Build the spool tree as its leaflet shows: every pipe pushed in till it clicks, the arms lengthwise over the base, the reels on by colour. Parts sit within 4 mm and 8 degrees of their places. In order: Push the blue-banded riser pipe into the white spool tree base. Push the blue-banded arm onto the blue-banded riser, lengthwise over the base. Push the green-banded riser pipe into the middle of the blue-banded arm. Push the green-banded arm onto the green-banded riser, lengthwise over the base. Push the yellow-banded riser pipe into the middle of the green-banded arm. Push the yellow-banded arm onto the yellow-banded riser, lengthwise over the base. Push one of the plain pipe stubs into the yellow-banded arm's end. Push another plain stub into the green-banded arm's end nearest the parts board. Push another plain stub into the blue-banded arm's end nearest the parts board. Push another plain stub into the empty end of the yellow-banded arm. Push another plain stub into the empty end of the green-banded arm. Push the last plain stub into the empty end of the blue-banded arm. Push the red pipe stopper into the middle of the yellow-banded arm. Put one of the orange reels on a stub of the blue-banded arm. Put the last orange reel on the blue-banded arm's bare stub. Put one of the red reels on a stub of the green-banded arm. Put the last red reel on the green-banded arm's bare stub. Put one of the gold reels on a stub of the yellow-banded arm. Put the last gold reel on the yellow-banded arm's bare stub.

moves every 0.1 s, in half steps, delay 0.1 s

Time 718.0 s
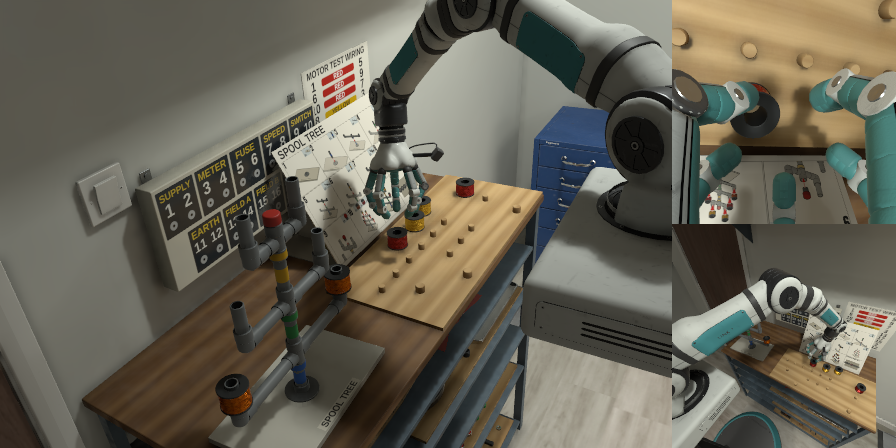C530 R518663548499595468403491476064t500460647i538488646m523532647r477532647l462488646e556546491

R499502517
hold
hold
hold
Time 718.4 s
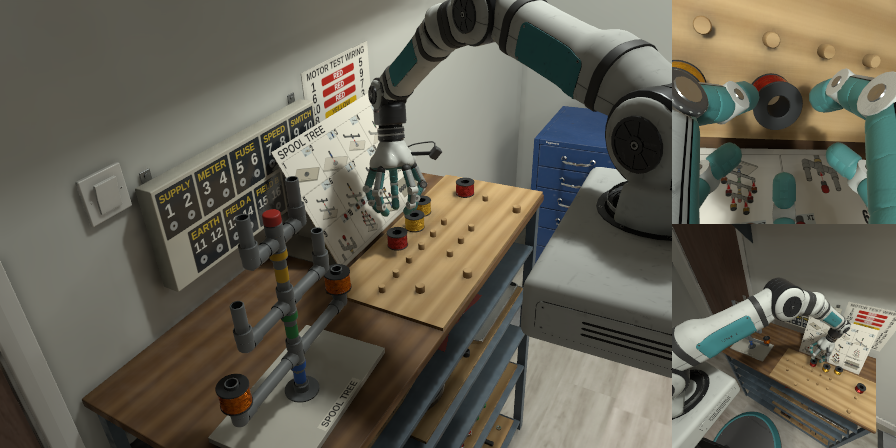C530 R518664550499595469403491476064t500460647i538488646m523532647r477532647l462488646e556549492

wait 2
R499498496
hold
R497498497
hold
